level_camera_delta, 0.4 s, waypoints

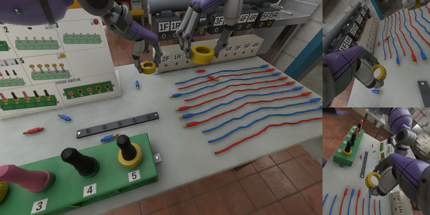R 91 132 276, 0 100 0, -100 0 1, 45, tips 15 16 124, 24 76 126, 6 76 125, -10 42 56. L -43 233 376, 0 100 0, -75 0 -67, 45, tips 15 -17 124, 24 -76 125, 6 -77 126, -10 -42 57. Base. Head 0 50. Camera 1169, 0 77 64, 100 0 0

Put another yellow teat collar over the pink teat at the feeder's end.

R501500500500500500485t501516497i499492498m500494498r500499500 L426444444500497501485t501486498i499507499m500507498r500499499 B500500500
